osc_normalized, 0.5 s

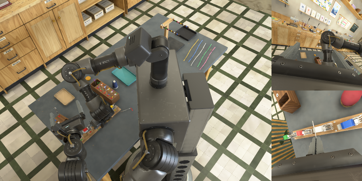R 396 -113 78, 41 -5 -91, -68 -68 -27, 2. L 447 15 489, 35 -94 -7, -92 -35 17, 110. Base. Camera 133 531 1292, 1 -60 -80, -100 4 -4

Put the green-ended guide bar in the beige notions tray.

[-0.161, 0.163, 0.011, 0.000, 0.000, 0.000, 1.00, 0.000, 0.000, 0.000, 0.000, 0.000, 0.000, -1.00, 0.000, 0.000, 0.000]
